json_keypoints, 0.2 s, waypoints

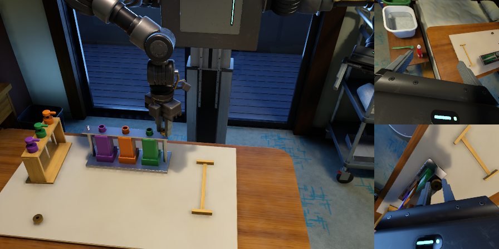R 479 -112 160, 0 0 -100, 56 83 0, 26. L 480 429 347, 69 -34 -64, -42 -91 3, 110. Base. Camera 1289 56 820, -79 -9 -61, -12 99 1
{"right": {"points": [479.4, -111.9, 280.1, 466.3, -131.1, 160.2, 491.9, -93.0, 160.1]}, "left": {"points": [396.6, 470.1, 423.1, 452.1, 370.2, 348.5, 507.0, 487.9, 344.8]}, "base": [0.0, 0.0, 0.000]}

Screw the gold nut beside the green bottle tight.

{"right": {"points": [479.0, -112.4, 280.4, 468.6, -127.6, 160.5, 488.7, -97.8, 160.3]}, "left": {"points": [396.8, 469.2, 423.0, 452.3, 369.3, 348.4, 507.2, 487.1, 344.8]}}
